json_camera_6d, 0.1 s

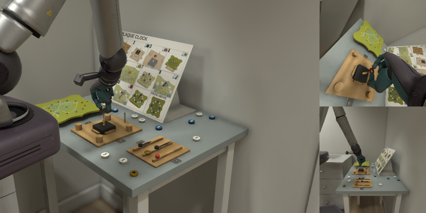R -184 16 1126, 12 88 47, -59 -31 74, 8, tips 17 31 106, 18 62 108, 6 44 64, -10 41 57, -22 41 52. Base. Camera 507, 2 -93 -37
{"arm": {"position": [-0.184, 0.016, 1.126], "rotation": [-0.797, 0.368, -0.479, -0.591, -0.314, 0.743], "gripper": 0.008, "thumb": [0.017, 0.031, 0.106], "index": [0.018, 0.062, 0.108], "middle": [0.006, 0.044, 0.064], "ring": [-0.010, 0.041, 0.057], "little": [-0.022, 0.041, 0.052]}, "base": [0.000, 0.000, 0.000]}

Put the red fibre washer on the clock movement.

{"arm": {"position": [-0.182, 0.029, 1.131], "rotation": [-0.798, 0.380, -0.468, -0.591, -0.338, 0.733], "gripper": 0.000, "thumb": [0.017, 0.034, 0.105], "index": [0.019, 0.058, 0.107], "middle": [0.006, 0.044, 0.065], "ring": [-0.011, 0.042, 0.057], "little": [-0.021, 0.041, 0.052]}, "base": [0.000, 0.000, 0.000]}
